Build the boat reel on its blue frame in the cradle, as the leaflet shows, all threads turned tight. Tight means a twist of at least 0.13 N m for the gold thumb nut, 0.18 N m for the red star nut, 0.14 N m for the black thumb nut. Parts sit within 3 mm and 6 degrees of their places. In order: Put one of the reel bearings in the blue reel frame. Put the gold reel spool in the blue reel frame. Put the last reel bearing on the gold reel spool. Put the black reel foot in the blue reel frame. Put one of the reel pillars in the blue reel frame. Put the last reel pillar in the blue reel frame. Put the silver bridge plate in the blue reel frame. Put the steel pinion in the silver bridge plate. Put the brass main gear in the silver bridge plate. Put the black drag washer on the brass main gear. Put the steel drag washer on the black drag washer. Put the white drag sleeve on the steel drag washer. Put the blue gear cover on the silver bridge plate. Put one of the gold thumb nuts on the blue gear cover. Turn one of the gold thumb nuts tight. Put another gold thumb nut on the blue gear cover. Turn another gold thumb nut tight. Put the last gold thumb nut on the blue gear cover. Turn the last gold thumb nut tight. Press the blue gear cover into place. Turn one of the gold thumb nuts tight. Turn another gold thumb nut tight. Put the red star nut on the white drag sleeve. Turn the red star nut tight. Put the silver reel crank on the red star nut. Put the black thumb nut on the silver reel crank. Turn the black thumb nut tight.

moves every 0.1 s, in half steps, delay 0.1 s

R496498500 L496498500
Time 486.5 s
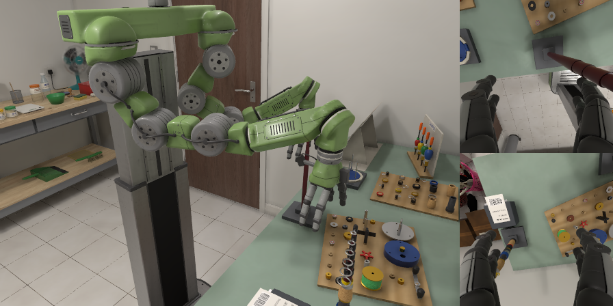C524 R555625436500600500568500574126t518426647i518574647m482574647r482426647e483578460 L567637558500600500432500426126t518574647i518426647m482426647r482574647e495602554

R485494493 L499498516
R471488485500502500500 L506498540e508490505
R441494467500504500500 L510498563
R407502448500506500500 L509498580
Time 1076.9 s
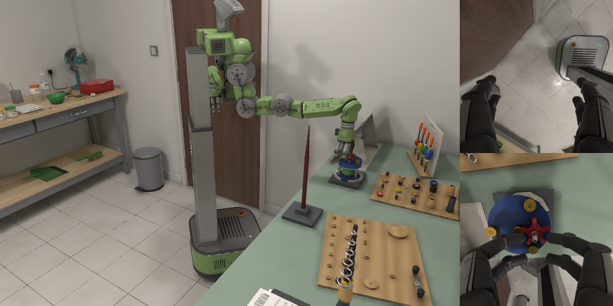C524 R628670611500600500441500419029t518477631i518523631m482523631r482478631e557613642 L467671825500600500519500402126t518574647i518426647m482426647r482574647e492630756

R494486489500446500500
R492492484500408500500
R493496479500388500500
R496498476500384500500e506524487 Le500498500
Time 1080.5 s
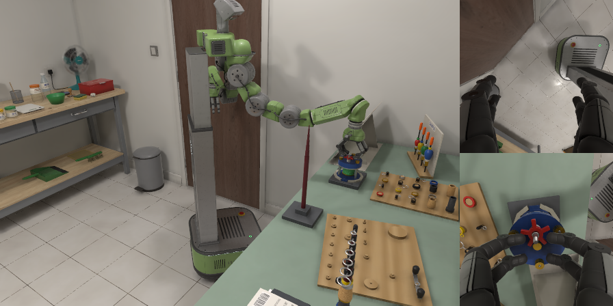C524 R637670612499600500431499572029t518477631i518523631m482523631r482478631e568626639 L467671825500600500519500402126t518574647i518426647m482426647r482574647e492629756

R503498476500618500500t501500500
R499498477500618500500
R494498477500616500500e499486490
R489500480500616500500e495494491
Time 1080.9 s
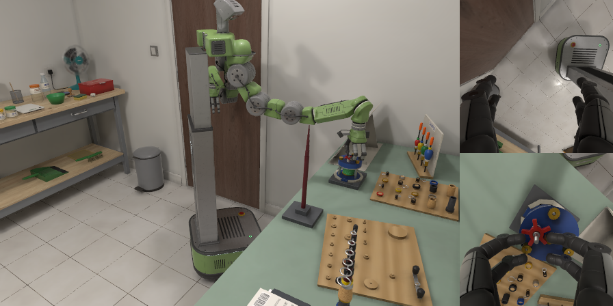C524 R638670607500600500519500598029t519477630i518523631m482523631r482478631e569621636 L467671825500600500519500402126t518574647i518426647m482426647r482574647e492629756

R485498482500618500500
R480498485500618500500
R477498489499618498500
R475498494498616501500
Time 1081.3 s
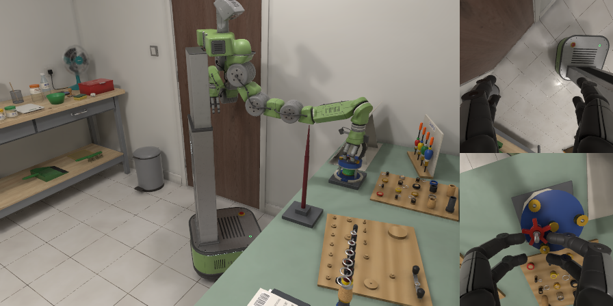C524 R636670603500600500580500560029t519477630i518523631m482523631r482478631e567619635 L467671825500600500519500402126t518574647i518426647m482426647r482574647e492629756

R476498497500618500500
R476498504500618500500e481498506
R475498508500618500500t499501501
R479498511500618500500
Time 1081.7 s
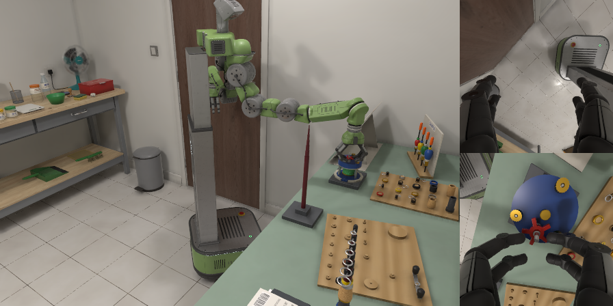C524 R631670602500600500598500480029t519477630i518523631m482523631r482478631e563618636 L467671825500600500519500402126t518574647i518426647m482426647r482574647e492629756

R480500515500618500500
R484500520500618500500
R489498523500618500500
R493498523500616500500e492490513
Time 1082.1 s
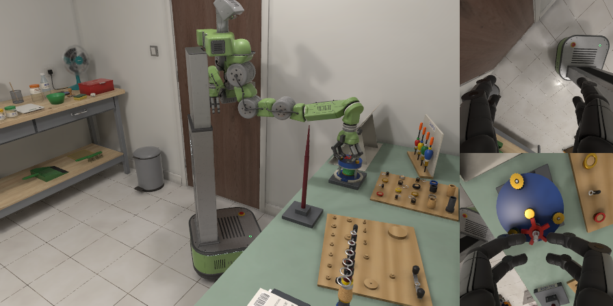C524 R627670605500600500540500409028t518478631i518523631m482523631r482478631e558615639 L467671825500600500519500402126t518574647i518426647m482426647r482574647e492629756

R497498524500616500500e496498512
R504500524501618502500e501498510
R507500521501610502500t500499500
R504500513500572500500t501499499
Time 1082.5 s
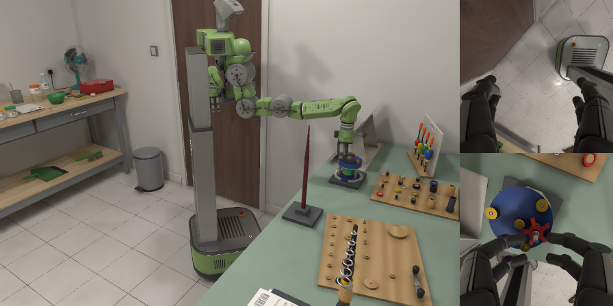C524 R627670610500600500459500409028t518478631i518523631m482523631r482478631e557613642 L467671825500600500519500402126t518574647i518426647m482426647r482574647e492629756

hold
hold
R497498499500500500500
hold
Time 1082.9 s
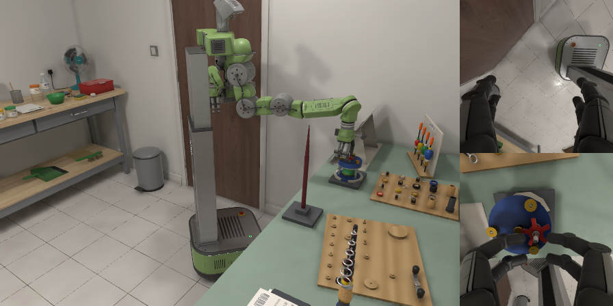C524 R628670611500600500441500420029t519477630i518523631m482523631r482478631e557613642 L467671825500600500519500402126t518574647i518426647m482426647r482574647e492629756

R497498499500498500500
R497490497500480500500
R495484491500458500500
R493486485500426500500
